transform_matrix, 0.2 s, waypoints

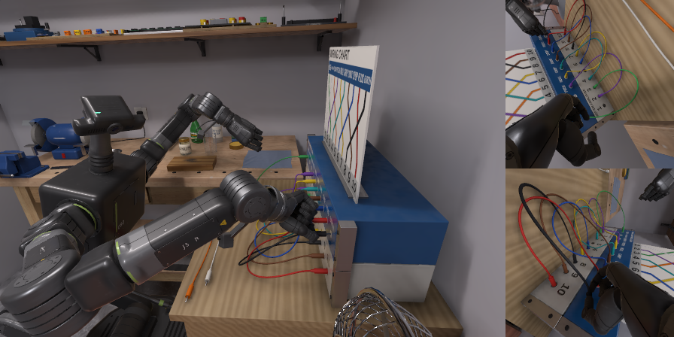R 699 -219 142, 79 -7 -60, -3 99 -16, 1, tips 17 35 106, 19 57 108, 7 46 63, -11 43 55, -22 42 50. L 540 229 195, 56 61 -56, -54 78 31, 12, tips 18 -27 107, 17 -66 108, 7 -44 74, -10 -40 66, -22 -39 60. Base. Camera 612 -694 513, -9 91 -41, 100 8 -4
right matrix: -0.608 -0.030 0.794 0.699 -0.144 0.987 -0.072 -0.219 -0.781 -0.158 -0.604 0.142; gripper: 0.001; thumb: 0.017 0.035 0.106; index: 0.019 0.057 0.108; middle: 0.007 0.046 0.063; ring: -0.011 0.043 0.055; little: -0.022 0.042 0.050
left matrix: -0.624 -0.544 0.561 0.540 -0.128 0.779 0.614 0.229 -0.771 0.312 -0.556 0.195; gripper: 0.012; thumb: 0.018 -0.027 0.107; index: 0.017 -0.066 0.108; middle: 0.007 -0.044 0.074; ring: -0.010 -0.040 0.066; little: -0.022 -0.039 0.060
base: 0.000 0.000 0.000

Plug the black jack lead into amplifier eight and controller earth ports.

right matrix: -0.608 -0.029 0.794 0.700 -0.142 0.987 -0.073 -0.219 -0.781 -0.157 -0.604 0.142; gripper: 0.000; thumb: 0.018 0.048 0.099; index: 0.021 0.045 0.101
left little: -0.021 -0.039 0.060
